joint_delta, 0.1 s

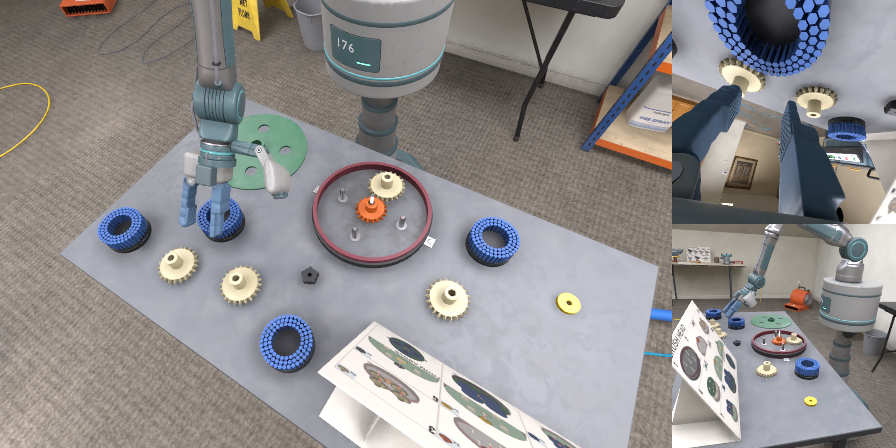R joints 4 62 100 -32 -26 15, 723 10 87, 64 19 -74, -27 96 0, 52. Torso joints 292. Base. Camera 871 437 694, -41 -31 -86, -54 84 -5

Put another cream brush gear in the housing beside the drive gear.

R521526417419546579500 B500500500
